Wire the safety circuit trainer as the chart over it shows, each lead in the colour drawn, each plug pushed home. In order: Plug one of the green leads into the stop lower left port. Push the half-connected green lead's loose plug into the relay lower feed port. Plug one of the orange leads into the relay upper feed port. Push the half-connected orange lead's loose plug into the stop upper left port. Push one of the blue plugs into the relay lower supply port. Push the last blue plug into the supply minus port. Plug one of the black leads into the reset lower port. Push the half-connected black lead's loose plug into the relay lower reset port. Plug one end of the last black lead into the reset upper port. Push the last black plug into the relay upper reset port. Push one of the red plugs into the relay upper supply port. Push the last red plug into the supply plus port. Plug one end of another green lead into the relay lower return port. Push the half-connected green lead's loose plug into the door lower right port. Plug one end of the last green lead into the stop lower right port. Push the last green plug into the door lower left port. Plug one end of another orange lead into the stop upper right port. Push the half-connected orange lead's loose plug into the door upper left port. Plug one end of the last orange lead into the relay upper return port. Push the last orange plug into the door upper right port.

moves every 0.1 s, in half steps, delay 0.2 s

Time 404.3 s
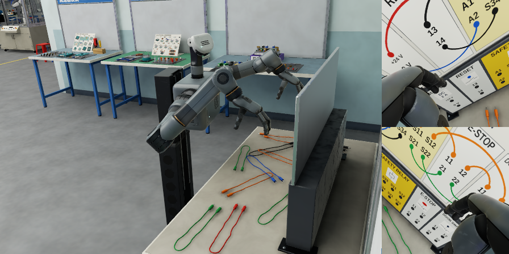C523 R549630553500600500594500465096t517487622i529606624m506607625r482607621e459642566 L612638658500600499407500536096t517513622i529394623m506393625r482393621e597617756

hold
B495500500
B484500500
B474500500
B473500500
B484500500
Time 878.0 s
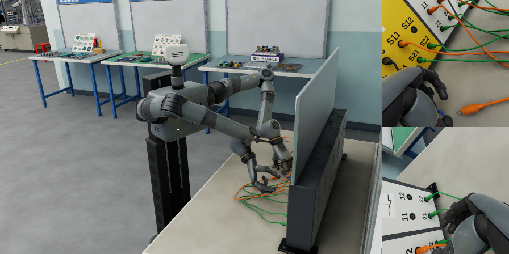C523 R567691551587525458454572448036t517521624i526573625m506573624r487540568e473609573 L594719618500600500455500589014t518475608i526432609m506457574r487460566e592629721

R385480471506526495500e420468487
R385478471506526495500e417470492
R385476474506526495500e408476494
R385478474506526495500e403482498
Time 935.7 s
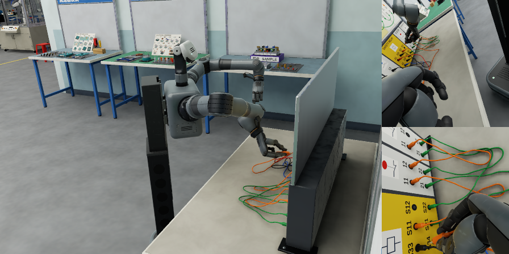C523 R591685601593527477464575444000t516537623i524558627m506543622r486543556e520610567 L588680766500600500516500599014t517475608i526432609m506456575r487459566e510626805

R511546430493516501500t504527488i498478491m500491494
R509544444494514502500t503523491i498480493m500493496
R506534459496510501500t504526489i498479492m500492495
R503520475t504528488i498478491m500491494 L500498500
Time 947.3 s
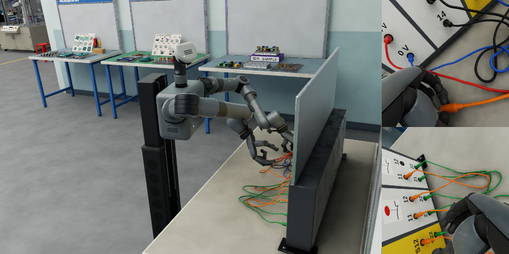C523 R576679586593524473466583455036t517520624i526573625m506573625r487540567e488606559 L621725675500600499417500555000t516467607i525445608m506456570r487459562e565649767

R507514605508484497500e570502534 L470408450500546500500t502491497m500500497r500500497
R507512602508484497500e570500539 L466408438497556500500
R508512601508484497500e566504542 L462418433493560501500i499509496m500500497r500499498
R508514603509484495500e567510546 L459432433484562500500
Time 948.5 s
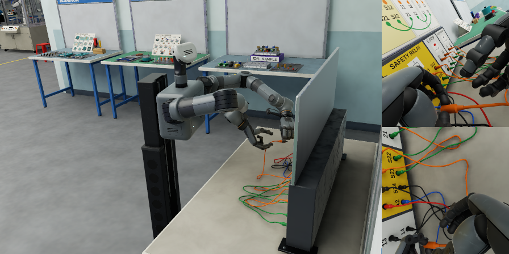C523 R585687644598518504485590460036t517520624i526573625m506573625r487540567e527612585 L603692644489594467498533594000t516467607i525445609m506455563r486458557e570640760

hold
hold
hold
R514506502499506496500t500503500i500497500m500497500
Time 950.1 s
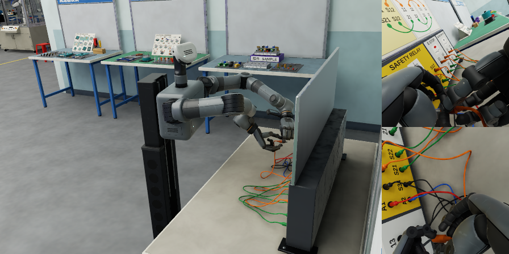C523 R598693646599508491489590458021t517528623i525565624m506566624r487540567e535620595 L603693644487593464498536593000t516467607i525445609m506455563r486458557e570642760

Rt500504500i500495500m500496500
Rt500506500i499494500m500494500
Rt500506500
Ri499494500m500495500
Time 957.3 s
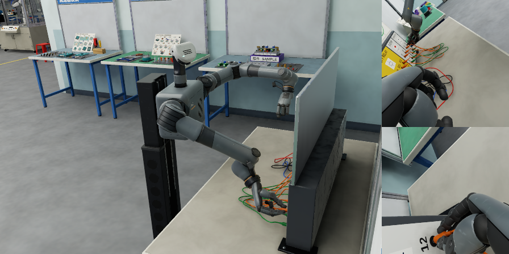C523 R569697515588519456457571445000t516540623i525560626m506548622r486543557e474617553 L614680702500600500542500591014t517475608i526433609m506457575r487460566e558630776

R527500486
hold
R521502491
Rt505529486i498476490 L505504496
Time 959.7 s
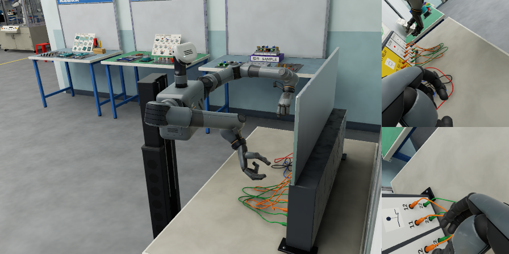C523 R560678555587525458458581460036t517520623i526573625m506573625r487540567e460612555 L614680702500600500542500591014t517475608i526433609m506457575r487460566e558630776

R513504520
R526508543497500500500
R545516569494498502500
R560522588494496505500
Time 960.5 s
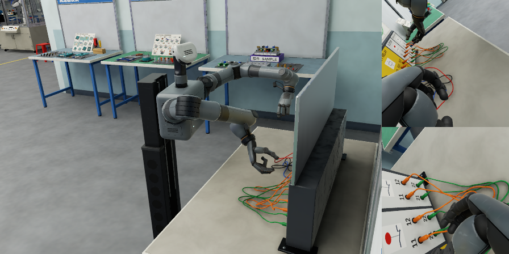C523 R574683576587525457456578456036t517521623i526573625m506573625r487540567e489608559 L614680702500600500542500591014t517475608i526433609m506457575r487460566e558630776

R562522597494496505500e606522569
R562522597492496503500e597524576
R562520597494496502500
R562522594494496502500
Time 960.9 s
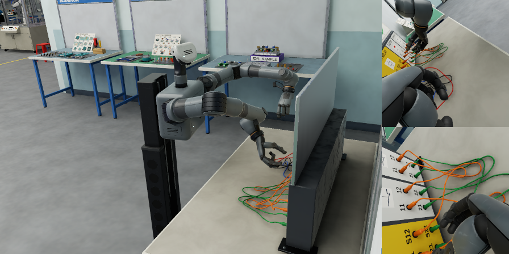C523 R588687596587525458455574451036t517521623i526573625m506573625r487540567e515610572 L614680702500600500542500591014t517475608i526433609m506457575r487460566e558630776

R560522585495496504500
R558524569495498504500
R556524535496498501500
R551526503
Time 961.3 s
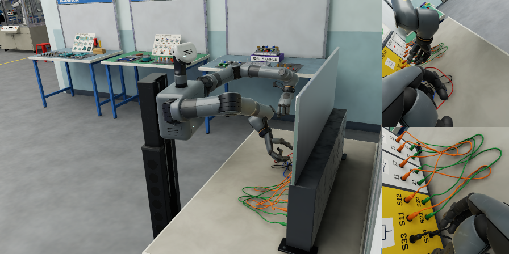C523 R600691613587525459454571447036t517521623i526573625m506573625r487540567e531618589 L614680702500600500542500591014t517475608i526433609m506457575r487460566e558630776

R542522485
R529516482
R514508489
hold
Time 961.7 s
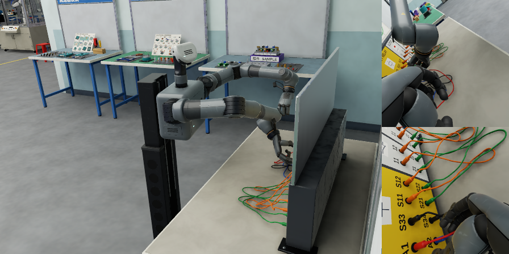C523 R612697616587525458454570445036t517521623i526573625m506573625r487540567e537624597 L614680702500600500542500591014t517475608i526433609m506457575r487460566e558630776

hold
hold
hold
R512500493t500504500i500495500m500495500
R524498486
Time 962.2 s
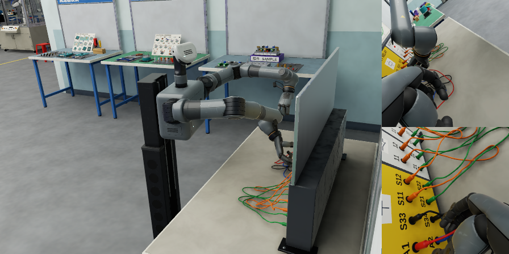C523 R613698615588525459454570445036t517521623i526573625m506573625r487540567e537625597 L614680702500600500542500591014t517475608i526433609m506457575r487460566e558630776

R532498479t500504500i500495500m500495500
R534498478t500501500i500499500m500499500
R532500479t500505499i500497499m500497499r500500499
R528500483500498500500t500501500i500499500m500499500
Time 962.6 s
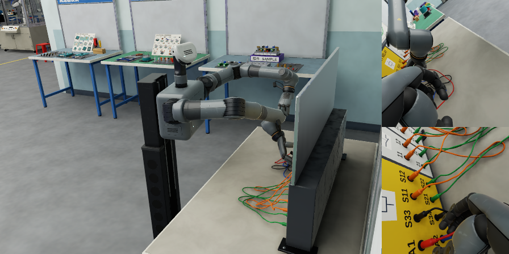C523 R616697613588525459454570445029t517524623i525569625m506569625r487540567e537626597 L614680702500600500542500591014t517475608i526433609m506457575r487460566e558630776

R515498490t500502500i500499500m500498500
Rt500507499i500496500m500496499r500500498
Rt500500501i500501500m500501500r500500501
Rr500500501
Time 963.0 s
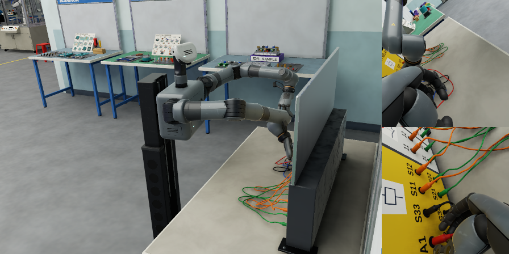C523 R623697609588525459455570445024t517527623i525566624m506567624r487540566e537627598 L614680702500600500542500591014t517475608i526433609m506457575r487460566e558630776

R500500500t500498501i500500501m500500501
Rt500505500i500496500m500496500
Rt500507500i500495500m500495500
Ri499494500m500495500
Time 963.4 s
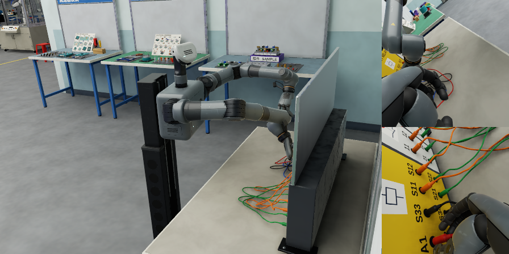C523 R623697609588525460455570445023t517527624i525567625m506567624r487540567e537627597 L614680702500600500542500591014t517475608i526433609m506457575r487460566e558630776

Rt500505500i500495500m500495500
Rt500500499i499494500m500495500
Ri499494500m500495500
Ri500499500m500495500
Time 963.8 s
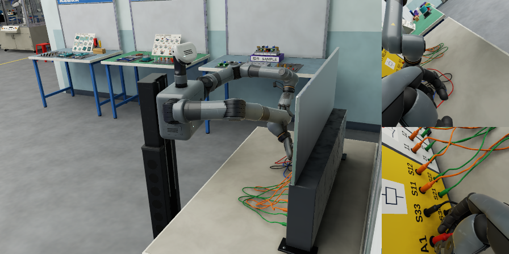C523 R623697609588525460455570445012t517533624i525561625m506561625r487540567e537627598 L614680702500600500542500591014t517475608i526433609m506457575r487460566e558630776

Ri500500499m500495500
Rm500495500
Rm500495500
Rm500495500
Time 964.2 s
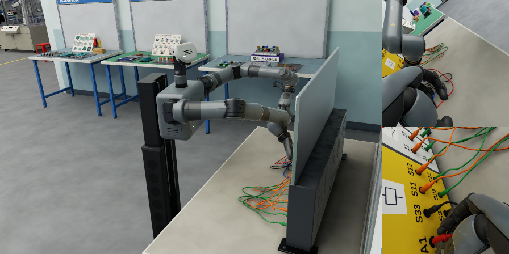C523 R623697609588525460455570445008t517532623i524558625m506554625r487540567e537627598 L614680702500600500542500591014t517475608i526433609m506457575r487460566e558630776

Rt501509498i500495499m500496498r500500499
Rt502520494i499489497m500492495r500500497
Rt503523492i499487496m500491494
Ri499487495r500500497
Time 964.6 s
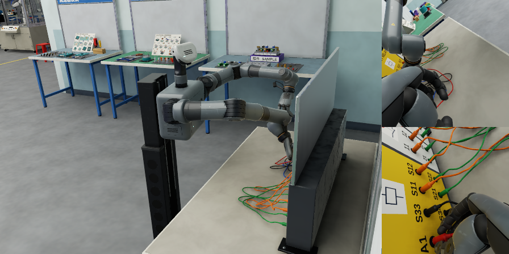C523 R623697609588525460455570445005t517533623i524558625m506549625r487540567e537627598 L614680702500600500542500591014t517475608i526433609m506457575r487460566e558630776

Rt503521492m500493496r500500497
Rt503521492i499486495r500500497
Rr500500497
Rt503523491m500493496r500500497
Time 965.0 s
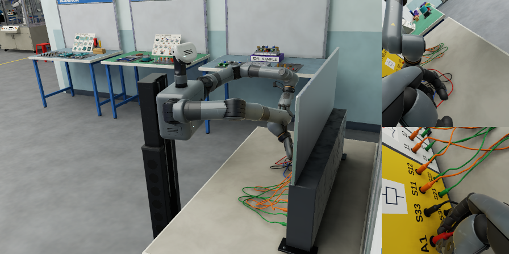C523 R623697609588525460455570445000t517536623i524557625m506545622r487540563e537627598 L614680702500600500542500591014t517475608i526433609m506457575r487460566e558630776

R494500502i499485494
R487500506t503524491r500501498
R480500511t504527489i499483493m500491495r500501498
R471500515t504530487i498481492m500490494
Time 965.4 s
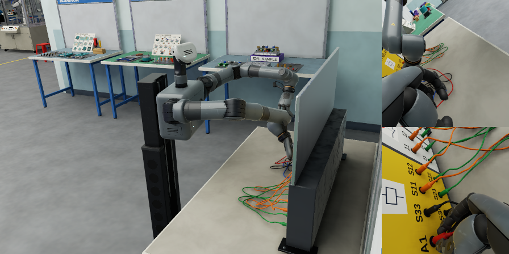C523 R623697609588525459455570445000t516536623i524558625m506545622r487540559e537627598 L614680702500600500542500591014t517475608i526433609m506457575r487460566e558630776

R467500516t504531486i498480492m500489494r500501499
R476498511m500490494
R489500506t504526489i498481493m500492495r500501499
Rt504522492i499483494m500494497r500501499
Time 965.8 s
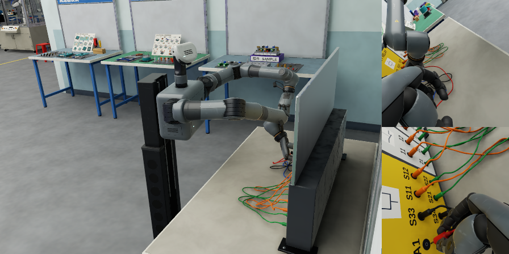C523 R619697611588525460455570445000t516537623i524558626m506543622r487541557e537626597 L614680702500600500542500591014t517475608i526433609m506457575r487460566e558630776

Rm500494496
Rt504523491
Ri499482494m500493496
hold
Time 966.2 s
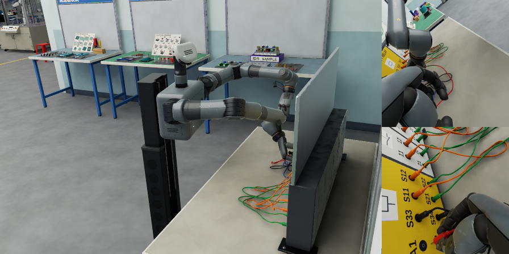C523 R617697612588525460455570445000t516537623i524558626m506543623r486543556e537626597 L614680702500600500542500591014t517475608i526433609m506457575r487460566e558630776

R501500502500504500500
R506498501499512496500
R510498500497516492500
R515498496495516494500
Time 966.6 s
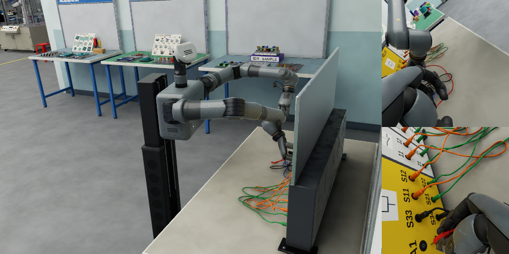C523 R617697613588525459454570445000t516537623i524558627m506543623r486543556e537626597 L614680702500600500542500591014t517475608i526433609m506457575r487460566e558630776

R518498493496512495500
R519498492
R521498488
R520498487
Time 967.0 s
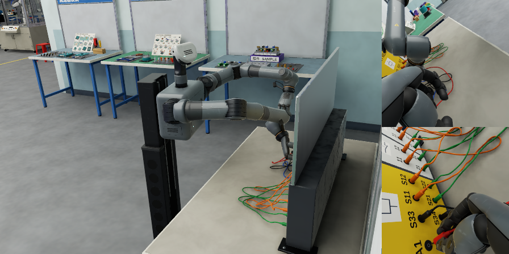C523 R620697612584520449452571449000t516537623i524558627m506543623r486543556e539629602 L614680702500600500542500591014t517475608i526433609m506457575r487460566e558630776

R523498487t504526489i498480492m500492495
R526500487t504529487i498479491m500491494
R526500484t505531485i498477490m500489493
Rt505532485
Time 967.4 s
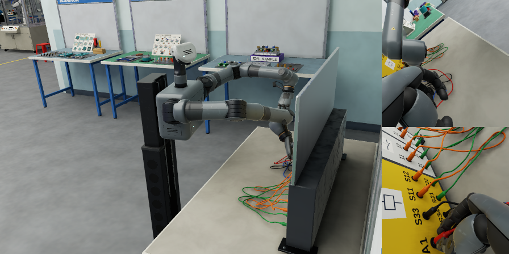C523 R623696610583520448451571449000t516537623i524558627m506543623r486543556e539630604 L614680702500600500542500591014t517475608i526433609m506457575r487460566e558630776

hold
Rt505531485
hold
Rt505529486i498479491m500491493r500500501
R511500491t503516493i499489495m500502498r500499503
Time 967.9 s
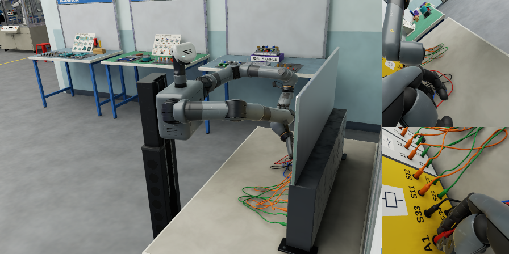C523 R624696610583520448451571449000t516538623i524558626m506543622r486543556e540631604 L614680702500600500542500591014t517475608i526433609m506457575r487460566e558630776

R508500494t501494500i501506499m500522504r500498508
R502500496t501481501i501513499m500525504r500499507
R494500499t501479502i501512500m500528503r500499506
R485500507t500485501i501511499m500516499r500499504
R477498510t500496500i500504499m500506499
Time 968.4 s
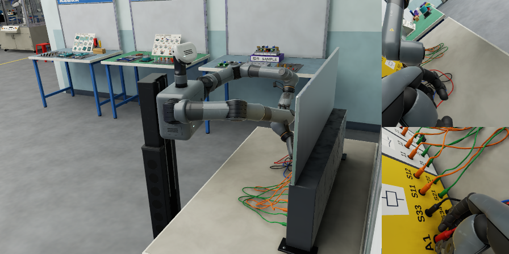C523 R625697609583519448452571449021t517528623i525567625m506564626r487541563e540631604 L614680702500600500542500591014t517475608i526433609m506457575r487460566e558630776

R470498516i500501499
R463498521m500498500
R462494526502502503500m500499500
R464484531506502508500
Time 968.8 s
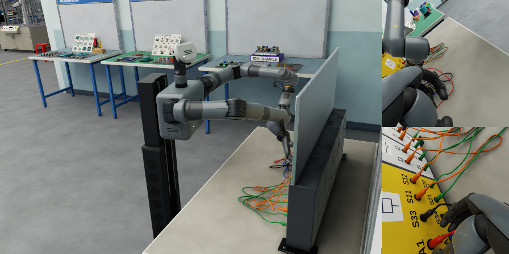C523 R619696612583519448452571449037t517520624i526573624m506574625r487540567e539629602 L614680702500600500542500591014t517475608i526433609m506457575r487460566e558630776

R469470538510500515500
R474460541510500523500
R477454541511500524500
R477452541513500523500
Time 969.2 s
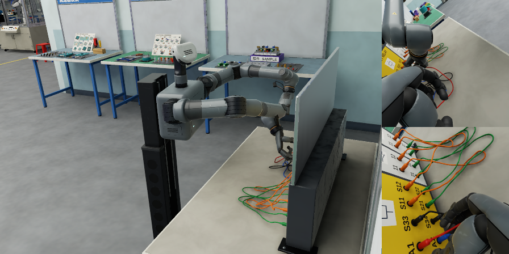C523 R612692619581529449446569452037t517520624i526573624m506573625r487540567e538625601 L614680702500600500542500591014t517475608i526433609m506457575r487460566e558630776

R473448540512500521500
R467446536511500520500
R462444533511502520500
R465444530509502518500
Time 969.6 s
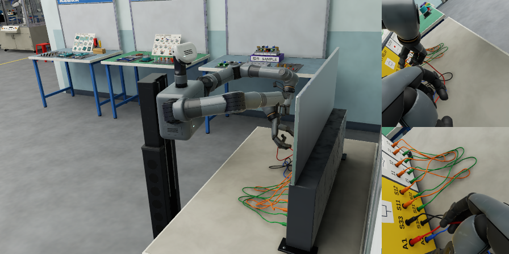C523 R606682628575547453435563458037t517520624i526573624m506573625r487540567e537620601 L614680702500600500542500591014t517475608i526433609m506457575r487460566e558630776

R472456522507500515500m500499500e493466508
R481470515505500509500e493464511
R491486507e495478507
R495496504
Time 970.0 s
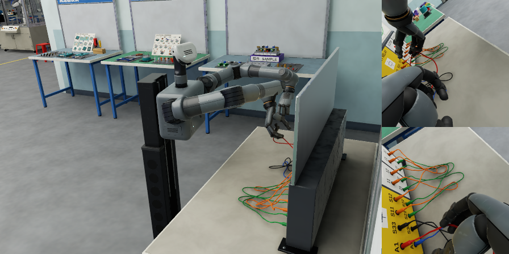C523 R599672634569558456427558462037t517520624i526573624m506573625r487540567e536614602 L614680702500600500542500591014t517475608i526433609m506457575r487460566e558630776

hold
hold
R498502501503500508500t500496500i500504501m500504500
R497506502507500515500t500491499i501509500m500511499
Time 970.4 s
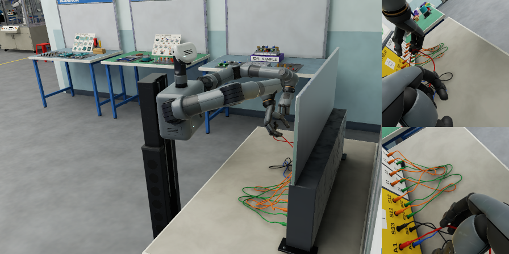C523 R599671635568559457427557463037t517520624i526573624m506573625r487540567e535611602 L614680702500600500542500591014t517475608i526433609m506457575r487460566e558630776

R494510502511500520500t500486500i501516500m500518499
R492514503514500524500t500483500i502521499m500523498e503508500
R492516503515500529500t500482500i502525497m500525497e502502506
R492514503515500529500t500487500i501513499m500521497e505508506
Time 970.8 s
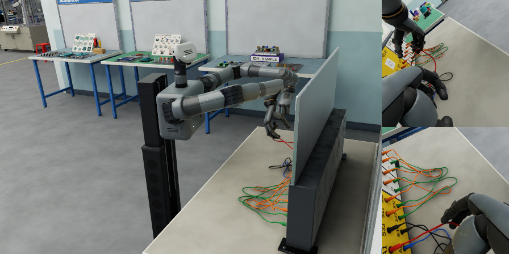C523 R597673636561569461421551466061t517510624i527586625m506587624r487540567e536613602 L614680702500600500542500591014t517475608i526433609m506457575r487460566e558630776

R492516503515500529500i500503500m500506500e505510506
R492518503515500529500i500496502m500495502e505510509
R494516502515500529500m500491503e506514511
R492514503515500529500e506514511
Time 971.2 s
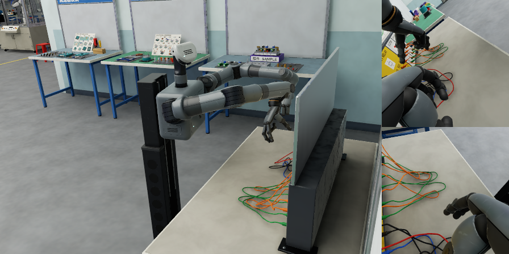C523 R595677637544584469411536471095t517494624i529602624m506608622r487540567e537615604 L614680702500600500542500591014t517475608i526433609m506457575r487460566e558630776

R485510507513498523500e503504508
R477504510508500514500m500499500e498488504
R468496515503500508500e493476501
R464490519e492476496
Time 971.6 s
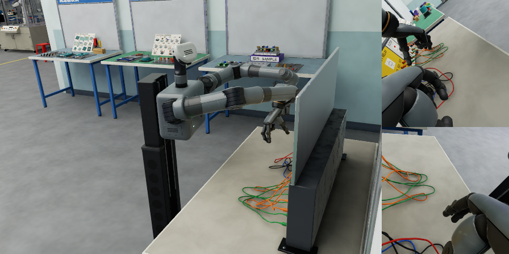C523 R592680638527594479406522474090t517494624i528600625m506601625r487540567e538617606 L614680702500600500542500591014t517475608i526433609m506457575r487460566e558630776

R468492518
R477494513
R489496506
R496498501
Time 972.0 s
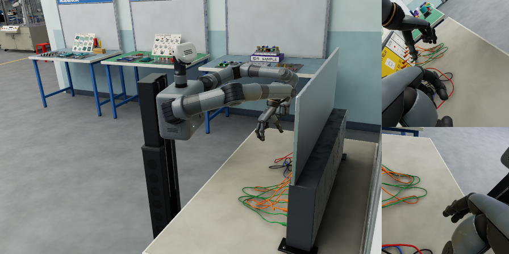C523 R586679642526594480406520474090t517494624i528600625m506600625r487540567e536612605 L614680702500600500542500591014t517475608i526433609m506457575r487460566e558630776

hold
hold
R500500500
hold
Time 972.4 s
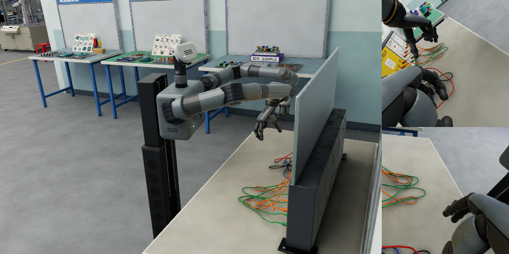C523 R585678643526594480405520474090t517494624i528600625m506600625r487540567e536612605 L614680702500600500542500591014t517475608i526433609m506457575r487460566e558630776

hold
hold
hold
hold
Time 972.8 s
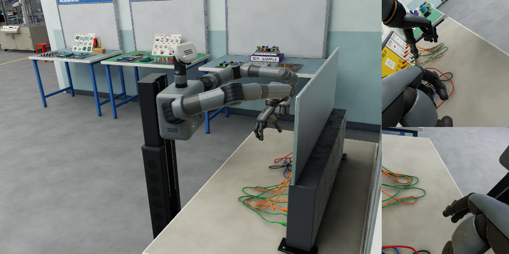C523 R585678643525595480405520474090t517494624i528600625m506600625r487540567e536612605 L614680702500600500542500591014t517475608i526433609m506457575r487460566e558630776

done
